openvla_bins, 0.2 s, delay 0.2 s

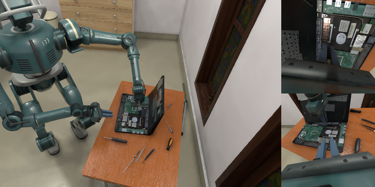R -184 127 1182, 81 17 55, 30 70 -65, 14. L 2 124 1280, 8 71 70, -98 -8 19, 9. Base. Camera 1069, 5 -70 -71

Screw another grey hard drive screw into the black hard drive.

128 128 128 128 128 128 31 128 131 130 131 158 159 0 128 128 128
